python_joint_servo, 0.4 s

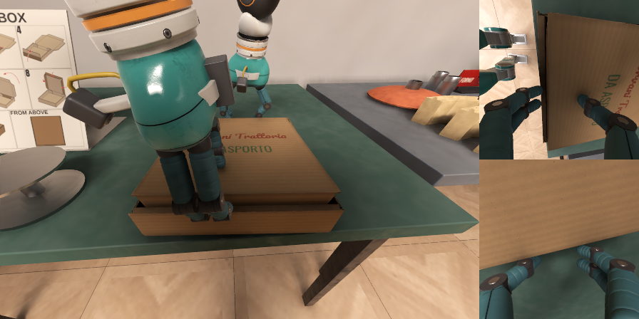R joints 102 26 -101 60 100 -56 -26, 610 -14 53, 21 9 -97, 14 98 12, 53, tips 0 -36 145, 12 35 146, -12 35 146. L joints 106 45 -100 128 -107 58 110, 342 25 83, 15 -17 -98, 99 1 15, 54, tips 0 37 146, 12 -33 147, -12 -35 146. Torso joints 470. Base. Head -1 38. Camera 194 -1 233, 79 -1 -62, -1 -100 0
right.servo_j([1.781, 0.452, -1.764, 1.052, 1.737, -0.975, -0.460])
right.gripper.move(0.053)
right.move_thumb(0.000, -0.036, 0.145)
right.move_index(0.012, 0.035, 0.146)
right.move_middle(-0.012, 0.035, 0.146)
left.servo_j([1.858, 0.786, -1.746, 2.233, -1.874, 1.015, 1.927])
left.gripper.move(0.054)
left.move_thumb(0.000, 0.037, 0.146)
left.move_index(0.012, -0.033, 0.147)
left.move_middle(-0.012, -0.035, 0.146)
torso.move(0.470)
base.move(0.000, 0.000, 0.000)
head.move(-0.015, 0.667)

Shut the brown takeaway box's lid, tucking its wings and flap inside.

right.gripper.move(0.054)
right.move_thumb(0.000, -0.036, 0.146)
right.move_middle(-0.012, 0.034, 0.146)
left.servo_j([1.873, 0.721, -1.731, 2.087, -1.620, 1.067, 1.754])
left.move_thumb(0.000, 0.036, 0.145)
left.move_index(0.012, -0.035, 0.147)
left.move_middle(-0.012, -0.036, 0.146)
